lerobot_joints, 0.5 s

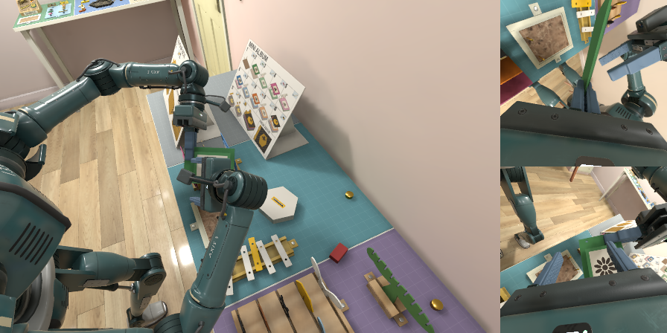R joints 56 15 -31 87 -80 100 -105, 444 -1 214, -35 77 -54, 38 64 67, 82. L joints 91 39 -83 83 -44 85 13, 453 82 217, -38 -64 -67, -36 -57 74, 2. Torso joints 358. Base. Camera 434 -433 711, 22 62 -75, 91 -40 -7
{"right_j1.pos": 55.6, "right_j2.pos": 15.1, "right_j3.pos": -31.0, "right_j4.pos": 86.8, "right_j5.pos": -79.8, "right_j6.pos": 99.9, "right_j7.pos": -105.1, "right_grip.pos": 75, "left_j1.pos": 90.6, "left_j2.pos": 38.6, "left_j3.pos": -83.1, "left_j4.pos": 82.8, "left_j5.pos": -44.0, "left_j6.pos": 85.2, "left_j7.pos": 13.3, "left_grip.pos": 2, "t1.pos": 358.3, "forward.pos": 0.0, "left.pos": 0.0, "turn_left.pos": 0.0}

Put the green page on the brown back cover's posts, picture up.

{"right_j1.pos": 55.6, "right_j2.pos": 15.1, "right_j3.pos": -31.0, "right_j4.pos": 86.8, "right_j5.pos": -79.8, "right_j6.pos": 99.9, "right_j7.pos": -105.1, "right_grip.pos": 75, "left_j1.pos": 88.6, "left_j2.pos": 37.7, "left_j3.pos": -83.8, "left_j4.pos": 87.1, "left_j5.pos": -45.3, "left_j6.pos": 79.8, "left_j7.pos": 16.0, "left_grip.pos": 0, "t1.pos": 358.3, "forward.pos": -0.1, "left.pos": 0.0, "turn_left.pos": 0.0}
